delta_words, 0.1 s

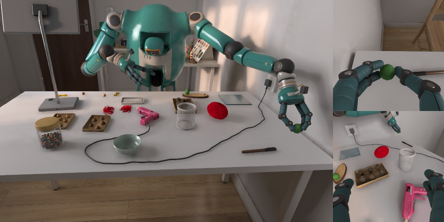R -88 281 957, 85 42 -30, -33 0 -94, 126, tips 0 -75 146, 12 74 147, -12 74 147. L 486 356 640, 8 76 -64, -100 5 -7, 19, tips 0 18 145, 12 -17 147, -12 -20 147. Base. Camera 452, 1 43 90, 100 -3 0

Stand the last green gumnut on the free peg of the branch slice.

R right 0i500500500m500500500 L right 5 up 29 near 10 tipaway 1 cw 1 close 15t500495499i500504499m500505499 B500500500
